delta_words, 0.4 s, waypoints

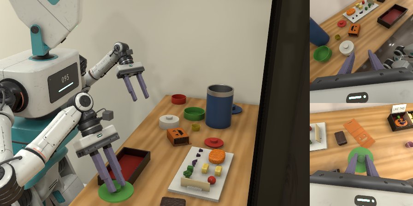R -112 599 860, 41 85 -34, -64 0 -77, 29. L -66 574 1516, 37 74 -56, -83 0 -56, 52. Base. Camera 707, 0 37 93, 100 0 0

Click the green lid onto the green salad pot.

R left 1 down 1 near 1 cw 2 close 28 L right 0 tipaway 0
